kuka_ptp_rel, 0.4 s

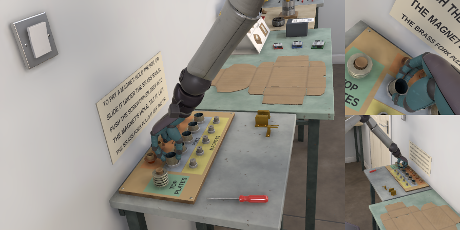R joints -21 70 -23 77 -97 -18 116, 678 89 30, -11 4 -99, 99 10 -10, 27, tips 15 25 125, 24 67 125, 6 67 124, -10 43 56, -22 42 51. Torso joints 788. Base. Camera 242 773 554, 46 -77 -44, -88 -44 -15

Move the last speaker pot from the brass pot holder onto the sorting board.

PTP_REL {A1 2.61, A2 -0.89, A3 4.46, A4 1.31, A5 9.31, A6 3.07, A7 -12.48}
GRIP(12.1)
